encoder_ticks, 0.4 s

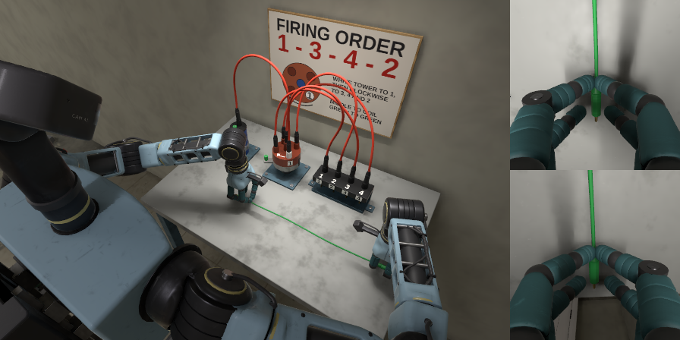R joints 45 70 -54 96 73 -81 22, 470 -403 27, 6 -2 -100, 100 2 6, 0, tips 18 -7 130, 19 7 130, -19 18 131, -19 -18 131. L joints 52 17 -64 93 51 -99 63, 463 25 26, 6 -4 -100, -100 -1 -6, 0, tips 18 6 130, 19 -7 130, -19 -17 131, -19 18 131. Torso joints 729. Base. Camera -8 -402 799, 54 44 -72, 57 -82 -7
2560,2846,1428,3144,2875,1128,2294,0,18,-7,130,19,7,130,-19,18,131,-19,-18,131,2635,2244,1323,3107,2626,927,2764,0,18,6,130,19,-7,130,-19,-17,131,-19,18,131,729,0,0,2048

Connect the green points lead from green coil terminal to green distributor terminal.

2568,2803,1420,3077,2885,1098,2260,0,18,-5,130,19,5,129,-19,18,130,-19,-18,131,2643,2209,1311,3036,2637,914,2745,0,18,5,130,19,-5,130,-19,-17,131,-19,18,131,729,0,0,2048
